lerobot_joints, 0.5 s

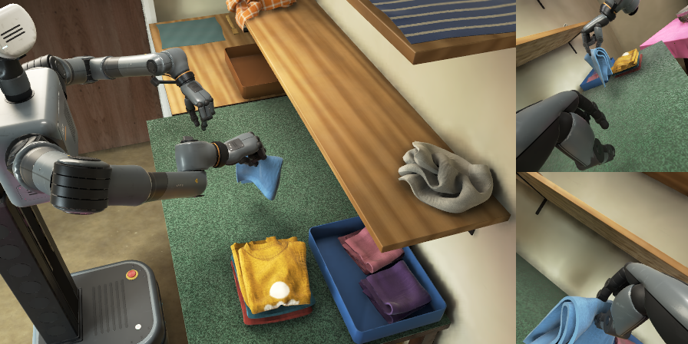R joints 122 85 -144 126 -15 -33 135, 597 -167 231, 50 18 -85, 84 15 52, 0, tips 11 34 122, 24 54 124, 6 45 63, -14 43 56. L joints 15 60 -14 128 83 -61 -12, 498 148 140, 4 -23 -97, -52 83 -21, 13, tips 17 -26 124, 25 -67 125, 6 -44 75, -13 -40 67. Torso joints 574. Base. Camera 340 -1093 1070, 20 71 -68, 96 -28 -2
{"right_j1.pos": 122.4, "right_j2.pos": 85.1, "right_j3.pos": -144.4, "right_j4.pos": 126.2, "right_j5.pos": -15.4, "right_j6.pos": -32.9, "right_j7.pos": 135.2, "right_grip.pos": 0, "right_thumb_x.pos": 11.1, "right_thumb_y.pos": 33.6, "right_thumb_z.pos": 122.5, "right_index_x.pos": 24.1, "right_index_y.pos": 53.6, "right_index_z.pos": 124.0, "right_middle_x.pos": 5.6, "right_middle_y.pos": 45.2, "right_middle_z.pos": 63.5, "right_ring_x.pos": -13.6, "right_ring_y.pos": 43.0, "right_ring_z.pos": 56.3, "left_j1.pos": 14.9, "left_j2.pos": 60.4, "left_j3.pos": -13.9, "left_j4.pos": 128.1, "left_j5.pos": 83.4, "left_j6.pos": -61.2, "left_j7.pos": -12.2, "left_grip.pos": 14, "left_thumb_x.pos": 16.9, "left_thumb_y.pos": -25.5, "left_thumb_z.pos": 123.7, "left_index_x.pos": 25.3, "left_index_y.pos": -67.1, "left_index_z.pos": 124.7, "left_middle_x.pos": 5.6, "left_middle_y.pos": -43.9, "left_middle_z.pos": 75.0, "left_ring_x.pos": -13.1, "left_ring_y.pos": -39.9, "left_ring_z.pos": 66.6, "t1.pos": 573.8, "forward.pos": 0.0, "left.pos": 0.0, "turn_left.pos": 0.0}

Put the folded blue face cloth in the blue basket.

{"right_j1.pos": 117.4, "right_j2.pos": 82.8, "right_j3.pos": -137.0, "right_j4.pos": 128.4, "right_j5.pos": 2.8, "right_j6.pos": -46.5, "right_j7.pos": 128.8, "right_grip.pos": 0, "right_thumb_x.pos": 18.7, "right_thumb_y.pos": 48.9, "right_thumb_z.pos": 117.6, "right_index_x.pos": 23.1, "right_index_y.pos": 38.6, "right_index_z.pos": 117.9, "right_middle_x.pos": 5.6, "right_middle_y.pos": 44.7, "right_middle_z.pos": 63.8, "right_ring_x.pos": -13.3, "right_ring_y.pos": 42.4, "right_ring_z.pos": 56.7, "left_j1.pos": 15.0, "left_j2.pos": 60.4, "left_j3.pos": -13.8, "left_j4.pos": 128.1, "left_j5.pos": 83.5, "left_j6.pos": -61.3, "left_j7.pos": -12.1, "left_grip.pos": 14, "left_thumb_x.pos": 16.8, "left_thumb_y.pos": -25.6, "left_thumb_z.pos": 123.7, "left_index_x.pos": 25.3, "left_index_y.pos": -67.6, "left_index_z.pos": 124.7, "left_middle_x.pos": 5.6, "left_middle_y.pos": -43.9, "left_middle_z.pos": 75.3, "left_ring_x.pos": -13.4, "left_ring_y.pos": -39.6, "left_ring_z.pos": 66.7, "t1.pos": 572.2, "forward.pos": 0.2, "left.pos": 0.0, "turn_left.pos": 0.0}
